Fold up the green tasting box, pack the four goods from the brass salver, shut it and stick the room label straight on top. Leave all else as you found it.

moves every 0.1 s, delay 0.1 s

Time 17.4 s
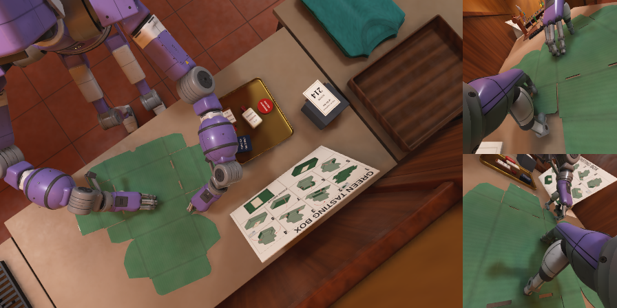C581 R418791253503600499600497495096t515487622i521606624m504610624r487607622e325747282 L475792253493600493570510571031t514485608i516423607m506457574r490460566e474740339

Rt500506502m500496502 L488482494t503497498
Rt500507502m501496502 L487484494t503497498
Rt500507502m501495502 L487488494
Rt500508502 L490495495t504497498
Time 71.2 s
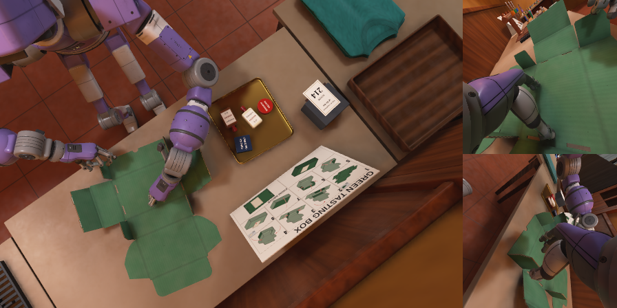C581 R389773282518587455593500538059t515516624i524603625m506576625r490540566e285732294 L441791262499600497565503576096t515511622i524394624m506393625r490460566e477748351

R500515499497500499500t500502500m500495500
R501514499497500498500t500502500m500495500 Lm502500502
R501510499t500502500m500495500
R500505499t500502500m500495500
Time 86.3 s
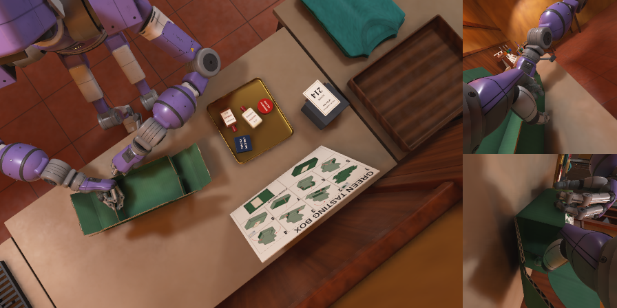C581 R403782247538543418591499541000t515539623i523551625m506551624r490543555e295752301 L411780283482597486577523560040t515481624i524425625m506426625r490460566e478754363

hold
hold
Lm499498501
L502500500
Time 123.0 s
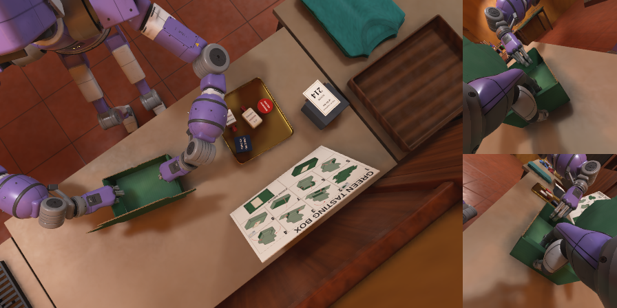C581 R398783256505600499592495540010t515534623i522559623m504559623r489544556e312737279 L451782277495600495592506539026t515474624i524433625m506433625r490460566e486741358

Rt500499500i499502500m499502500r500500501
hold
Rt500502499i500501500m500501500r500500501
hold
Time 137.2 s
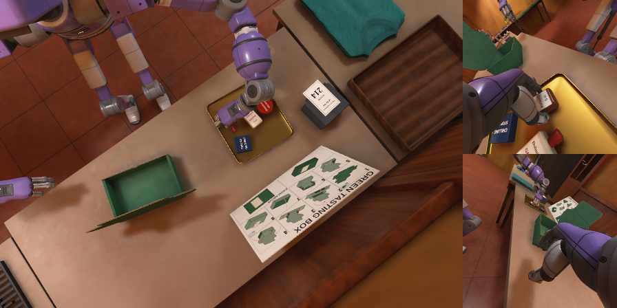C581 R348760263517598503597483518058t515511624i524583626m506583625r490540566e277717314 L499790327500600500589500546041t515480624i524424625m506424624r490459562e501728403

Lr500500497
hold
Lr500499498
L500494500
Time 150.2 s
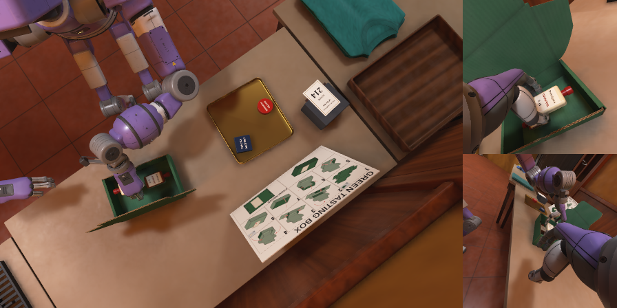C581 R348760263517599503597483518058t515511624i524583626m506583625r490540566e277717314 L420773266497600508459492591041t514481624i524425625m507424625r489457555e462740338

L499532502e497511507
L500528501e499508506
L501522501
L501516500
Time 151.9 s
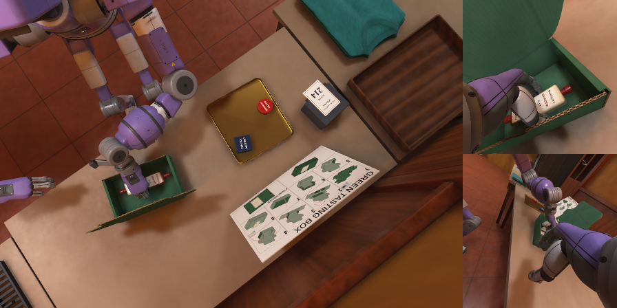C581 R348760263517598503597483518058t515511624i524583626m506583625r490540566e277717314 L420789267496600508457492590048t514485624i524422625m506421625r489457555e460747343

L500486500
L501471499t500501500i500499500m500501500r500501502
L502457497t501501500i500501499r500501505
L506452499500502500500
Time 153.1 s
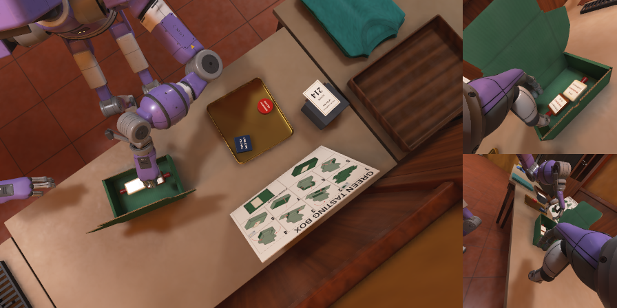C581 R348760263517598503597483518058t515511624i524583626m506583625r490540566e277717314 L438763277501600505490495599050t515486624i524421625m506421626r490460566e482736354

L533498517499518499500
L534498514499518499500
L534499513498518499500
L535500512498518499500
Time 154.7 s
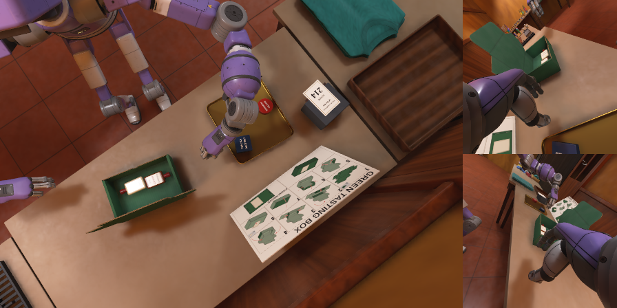C581 R348760263517598503597483518058t515511624i524583626m506583625r490540566e277717314 L491768296506599489583502556050t515486624i524421625m506421626r490460566e500727384

L534510510499518498500
L536510511498518498500
L537510511498518498500
L529508509499514498500
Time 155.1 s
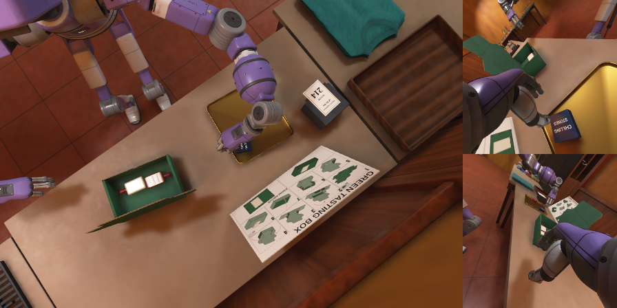C581 R348760263517599503597483518058t515511624i524583626m506583625r490540566e277717314 L505772300504599485595501532050t515486624i524421625m506421626r490460566e498727378

L514504504500507498500
hold
hold
hold
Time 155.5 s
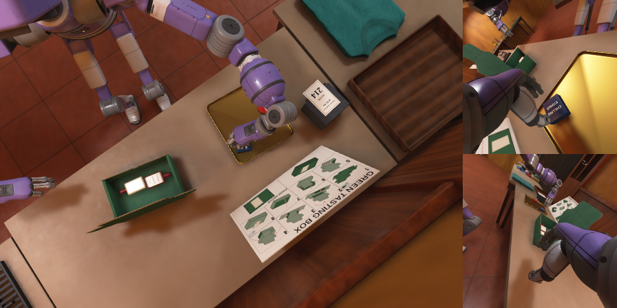C581 R348760263517599503597483518058t515511624i524583626m506583625r490540566e277717314 L513774303503599483598500519050t515486624i524421625m506421626r490460566e497725372

L499513503500500500500t500505500i500495500m500494499
L497525505t500509500i500491500m500490499e500507506
L498527504m500492500
L499523502
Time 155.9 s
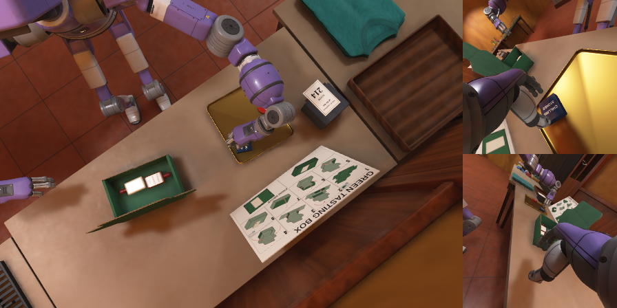C581 R348760263517598503597483518058t515511624i524583626m506583625r490540566e277717314 L512779304503599483598500519060t515490624i524416625m506415625r490460566e497727373

L500520501
L500518500
L500511500
L500504500
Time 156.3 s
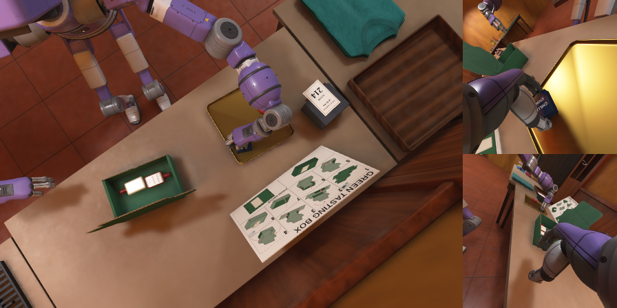C581 R348760263517598503597483518058t515511624i524583626m506583625r490540566e277717314 L512788304503599483598500519068t515494624i524412625m506412625r490460566e496730372

hold
hold
Lt500497500i499504500m500503500
L500501500t500491500i499510500m500508500
L499501500t500488500i500512500m500512500
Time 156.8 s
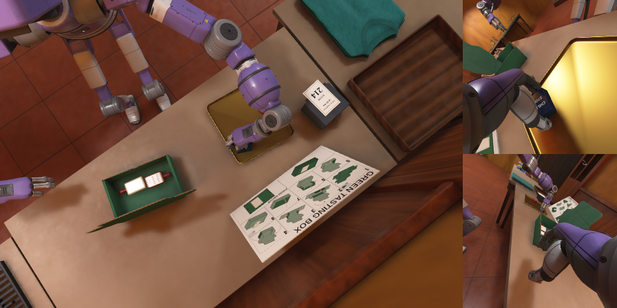C581 R348760263517598503597483518058t515511624i524583626m506583625r490540566e277717314 L512789304503599483598500519064t515493624i524414625m506413626r490460566e495730372

Lt500496500i500502500m500501499
Lt501492499i500503500m500501499r500500498
L500499500t501485499i500505500m500504499r500500497
L500491500t501483498i500507500m500507499r500500497
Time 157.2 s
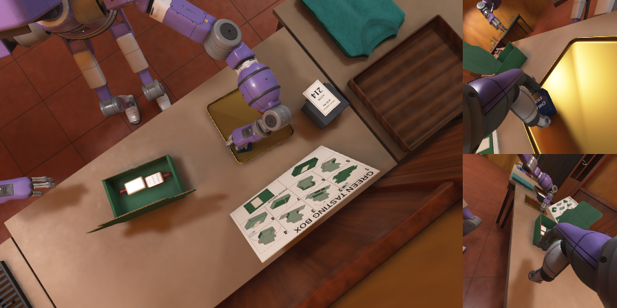C581 R348760263517598503597483518058t515511624i524583626m506583625r490540566e277717314 L512789304503599483598500519055t515487624i523418625m507418625r490460564e495731372

L499480500t501483498i499511499m499510499r500500497
L496467498i499512499r500500497
L491460495r500500497
L477464487500498500500t501483497m500509498r500499497
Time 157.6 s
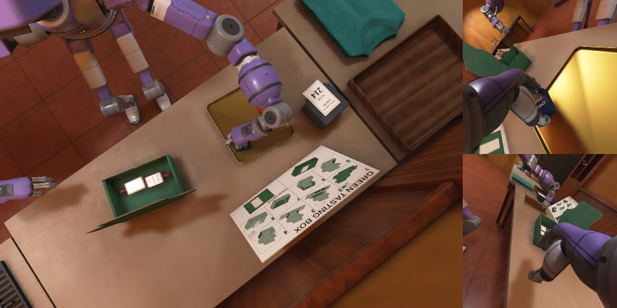C581 R348760263517598503597483518058t515511624i524583626m506583625r490540566e277717314 L511779304504599483598500519053t515486625i524419625m506419626r490460560e497728374

L463474480500497500500
L456482477500497501500e499500497
L455485476500497501500t501482497i499509499m500508498r500499498e498499493
L454487476500497500500
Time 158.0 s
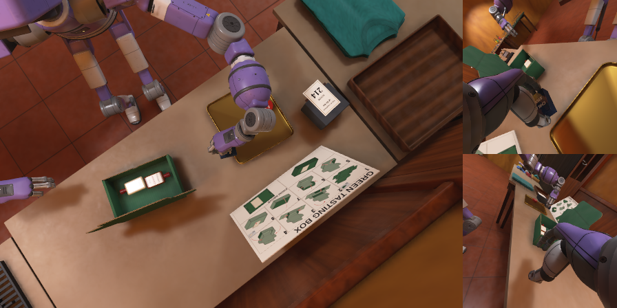C581 R348760263517599503597483518058t515511624i524583626m506583625r490540566e277717314 L495769295504599484597500523053t515487624i524420625m506419625r490459558e498727375

L452488475
L454490476499498501500
L453490475499497501500
L453491476500497500500
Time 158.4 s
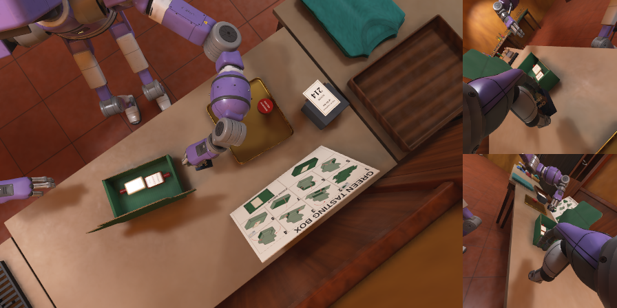C581 R348760263517599503597483518058t515511624i524583626m506583625r490540566e277717314 L475764285505599484596500527053t515487624i523420625m506419625r490458556e495728368

L451491475500497500500
L453493476500496500500e486499476
L453494476500497501500e484498475
L452497475499497501500e480500473
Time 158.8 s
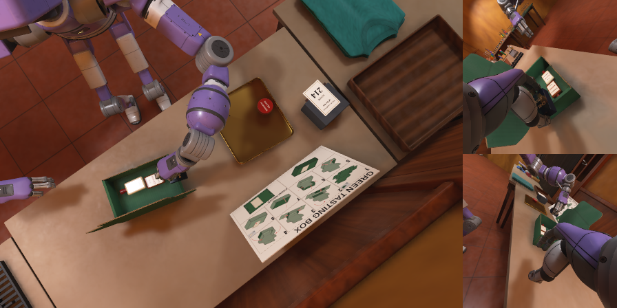C581 R348760263517599503597483518058t515511624i524583626m506583625r490540566e277717314 L454760274506599484595499532053t515487624i523420625m506419625r490458556e489728358

L452501474499497500500e477502472
L452506474e473502471
L455508474500498500500e471502473
L454509473e467501472
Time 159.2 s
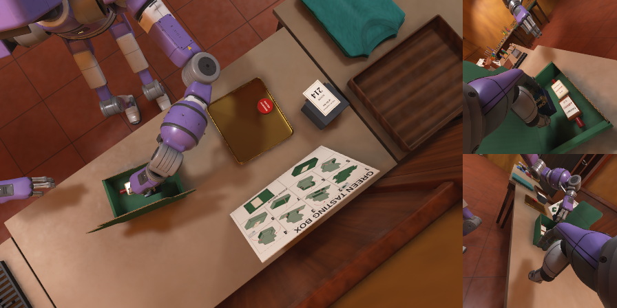C581 R348760263517599503597483518058t515511624i524583626m506583625r490540566e277717314 L433762263506599484594500535053t515487624i523420625m506419625r490458556e479729345

L457510475499498500500e468500475
L474506484
L491502494
hold
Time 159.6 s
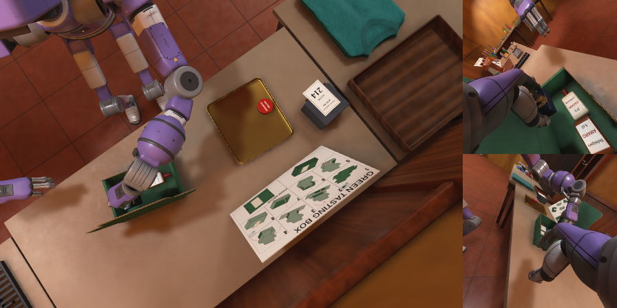C581 R348760263517599503597483518058t515511624i524583626m506583625r490540566e277717314 L419765254507599484593500537053t515487624i523420625m506419625r490458556e466728335

hold
hold
hold
L501515496
L502531491
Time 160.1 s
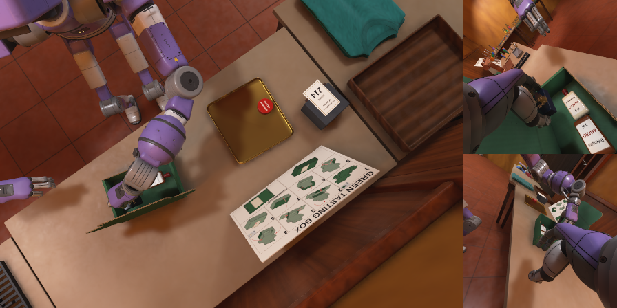C581 R348760263517598503597483518058t515511624i524583626m506583625r490540566e277717314 L419765254506598484593500537053t515487624i523420625m506419625r490458556e466729335

L501537490
L501534492
L501532495
L500529498
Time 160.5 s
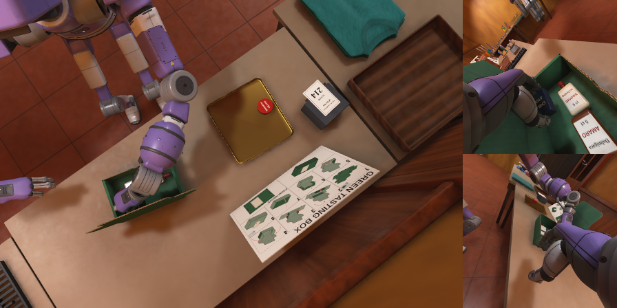C581 R348760263517599503597483518058t515511624i524583626m506583625r490540566e277717314 L420779251506599484593500537053t515487624i523420625m506419625r490458556e461734335

L500523500
L500514500
L500507500
L500502500
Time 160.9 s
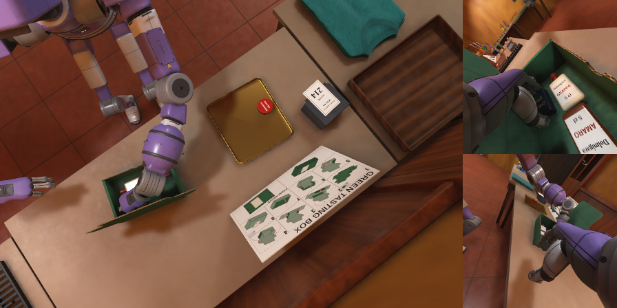C581 R348760263517599503597483518058t515511624i524583626m506583625r490540566e277717314 L420789250506599484593500537053t515487624i523420625m506419625r490458556e458737335

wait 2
L500501500t500491499i500505499m500504499
Lt500501500i500501500m500501500
Li500499500m500499500
Lt500501500i500498500m500498500
Lt500501500i500497500m500497500
Lt500502500i500496500m500497500
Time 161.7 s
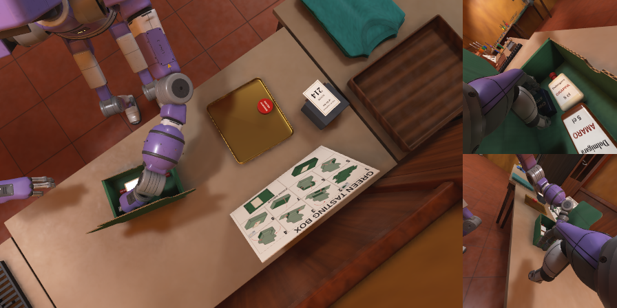C581 R348760263517598503597483518058t515511624i524583626m506583625r490540566e277717314 L420790250506598484593500537057t515490624i523418625m507418625r490458556e458738335

Li500496500
Li500496500
L500495501
L500485502i500497501
L500471504i500500501r500501503
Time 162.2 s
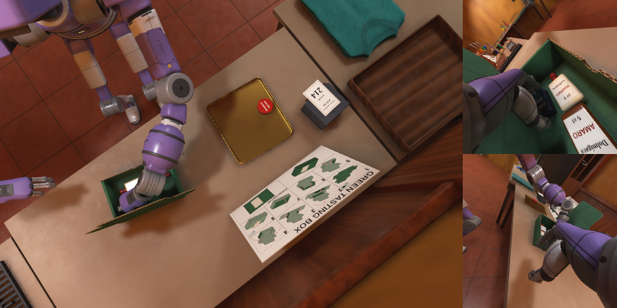C581 R348760263517598503597483518058t515511624i524583626m506583625r490540566e277717314 L420788251506598484593500537062t515492624i523414625m507415625r490458556e458738335

L499458507i500502500r500501505e517484500
L503453511r500502506
L510456517501501500500r500501506
L521466523501502500500
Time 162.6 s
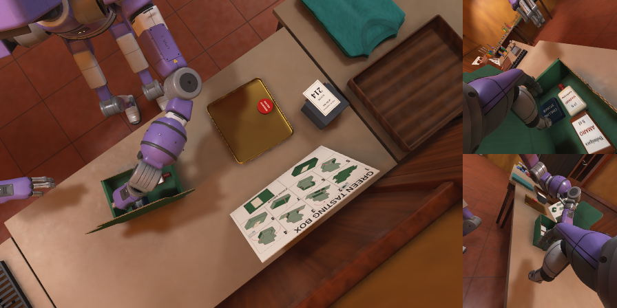C581 R348760263517598503597483518058t515511624i524583626m506583625r490540566e277717314 L421771254507598484593500537062t515492624i523415625m507415625r490460562e465732336

L532481529500503500500r500500503
L539492533500503501500
L541495534501503501500
L542496534501504500500e530498533
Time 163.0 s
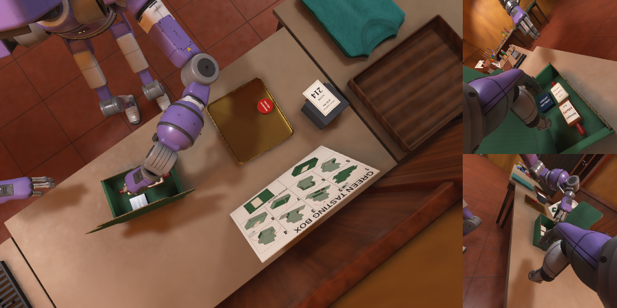C581 R348760263517598503597483518058t515511624i524583626m506583625r490540566e277717314 L434762267506598483594500534062t515492624i523415625m507415625r490460566e478730345

L542498533501504500500e527496534
L542500533501504500500e524497534
L542501532500504500500e521497534
L542503531501504500500
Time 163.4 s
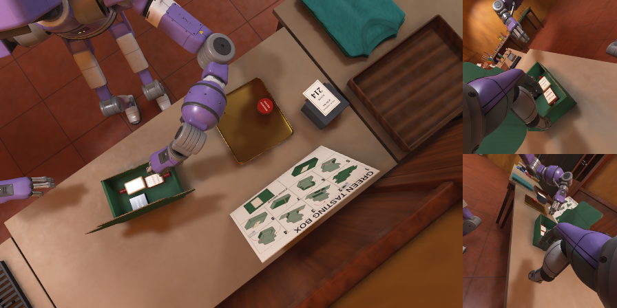C581 R348760263517598503597483518058t515511624i524583626m506583625r490540566e277717314 L452762281505598483596500528062t515492624i523415625m507415625r490460566e490730360

L543503531501503500500
L543505531501503500500
L542505530500504500500
L543506530500504500500
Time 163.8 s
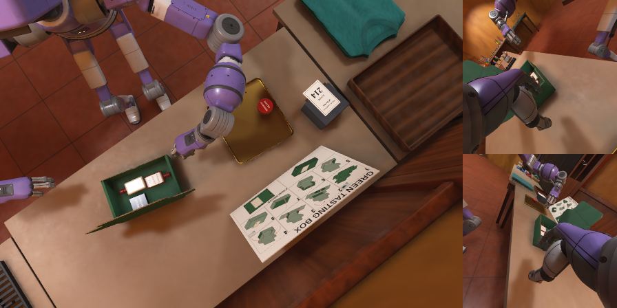C581 R348760263517598503597483518058t515511624i524583626m506583625r490540566e277717314 L471763295504598483597500523062t515492624i523415625m507415625r490460566e497728375

L543507531501504500500
L542506530501504500500
L543506530500505500500e506490520
L543507529500505500500
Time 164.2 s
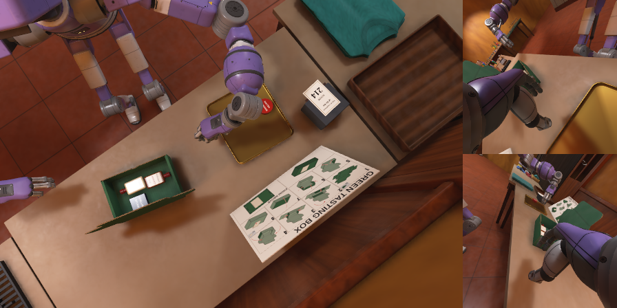C581 R348760263517598503597483518058t515511624i524583626m506583625r490540566e277717314 L490766308503598483599500517062t515492624i523415625m507415625r490460566e501726387

L544507530500504500500
L543507530501504500500
L543508530501504499500
L543508530501504499500
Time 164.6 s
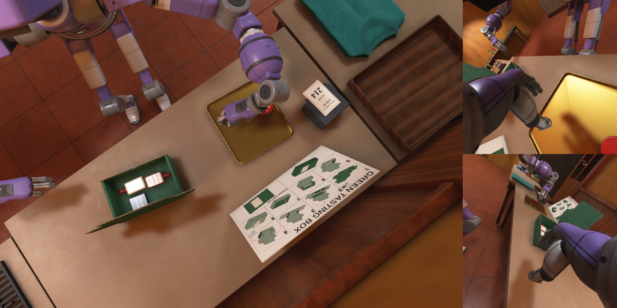C581 R348760263517598503597483518058t515511624i524583626m506583625r490540566e277717314 L508769321501598483599501510062t515492624i523415625m507415625r490460566e502723393

L543507530500504499500
L542507529500503499500
L543508529501503499500
L533506523501503500500
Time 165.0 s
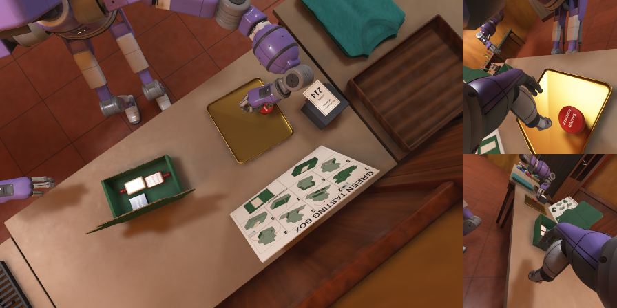C581 R348760263517598503597483518058t515511624i524583626m506583625r490540566e277717314 L527772334501598482600500505062t515492624i523415625m507415625r490460566e503722393

L515503511
hold
L500500499
hold
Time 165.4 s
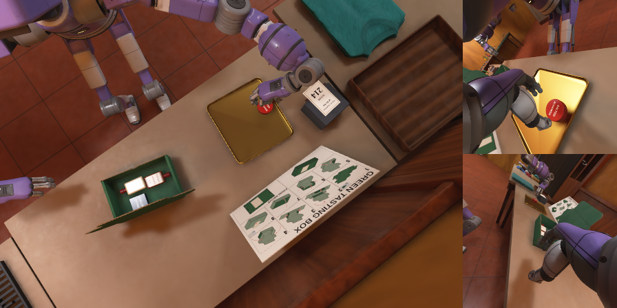C581 R348760263517599503597483518058t515511624i524583626m506583625r490540566e277717314 L533773338500599483600501503062t515492624i523415625m507415625r490460566e502721388

hold
L499514499t500504500i500496500m500496500
L499527499
L499529499
L500524499
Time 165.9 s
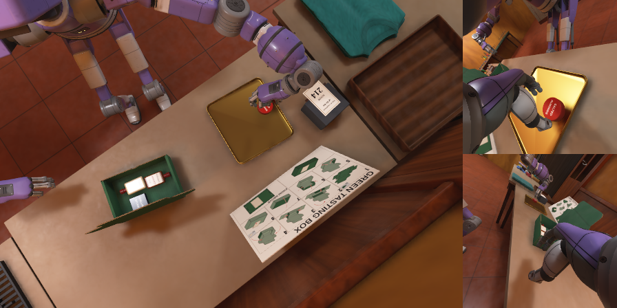C581 R348760263517598503597483518058t515511624i524583626m506583625r490540566e277717314 L533779338500599483600500503067t515494624i523412625m507412625r490460566e502723387

L500520500
L500518500
L500512500
L500504500
